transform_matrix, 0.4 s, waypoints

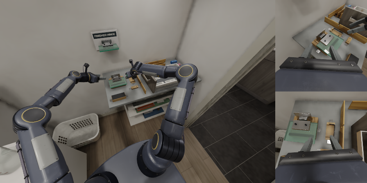R 662 -303 119, 64 2 -77, 4 -100 0, 60. L 736 -73 152, 39 -74 -55, -88 -47 0, 60. Base. Head -29 48. Camera 43 -40 655, 58 -33 -74, -49 -87 0
right matrix: 0.768 0.035 0.639 0.662 0.026 -0.999 0.024 -0.303 0.639 -0.002 -0.769 0.119; gripper: 0.060
left matrix: 0.258 -0.882 0.393 0.736 -0.481 -0.470 -0.740 -0.073 0.838 0.002 -0.546 0.152; gripper: 0.060
base: 0.000 0.000 0.000
head: -0.510 0.835

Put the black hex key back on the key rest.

right matrix: 0.740 0.108 0.664 0.658 0.081 -0.994 0.072 -0.294 0.668 0.001 -0.744 0.127; gripper: 0.110
left matrix: 0.249 -0.886 0.391 0.736 -0.484 -0.464 -0.742 -0.073 0.839 -0.004 -0.544 0.152
head: -0.502 0.834
